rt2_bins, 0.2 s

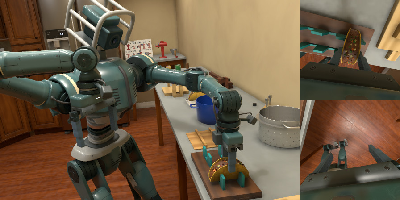R 320 -302 258, 0 -1 -100, 0 -100 1, 110. L 573 -15 86, 0 0 -100, 68 -73 0, 45. Base. Camera 860 -709 543, -61 73 -29, 78 62 -10

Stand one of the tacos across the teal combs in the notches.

0 128 128 128 128 128 128 0 128 128 126 128 128 128 154 128 128 128
